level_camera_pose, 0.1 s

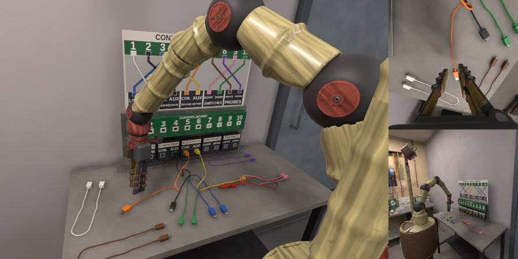R -170 523 661, -6 100 -5, 69 1 -72, 29. Base. Camera 612, 3 40 92, 100 -8 0
R457631415494600495569501428029 B500500500

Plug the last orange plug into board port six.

R453634409495600495579501439029
